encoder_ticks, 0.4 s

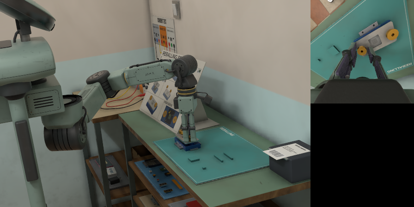R joints -64 98 74 114 -104 -101 159, 655 52 59, 0 0 -100, 51 86 0, 32. Torso joints 572. Camera 111 -1446 638, 26 92 -27, 95 -30 -11
1315,3161,2895,3341,869,899,3855,32,572

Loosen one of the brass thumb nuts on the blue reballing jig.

1315,3161,2895,3341,869,899,3857,21,572
